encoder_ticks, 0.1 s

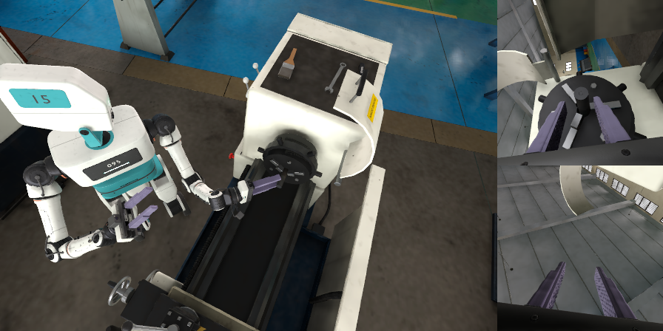R joints 45 19 -41 114 -21 14 -94, 424 70 1333, 12 75 65, -99 17 -1, 54. L joints 36 2 5 100 -80 -78 133, 520 530 1152, 19 98 1, 0 1 -100, 50. Torso joints 362. Camera 803 121 2081, -38 33 -87, 54 84 8
2557,2267,1586,3351,1813,2205,980,54,2463,2069,2101,3181,1143,1161,3556,50,362

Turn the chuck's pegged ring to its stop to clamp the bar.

2558,2267,1586,3351,1813,2204,980,54,2451,2028,2073,3226,1079,1103,3551,50,362
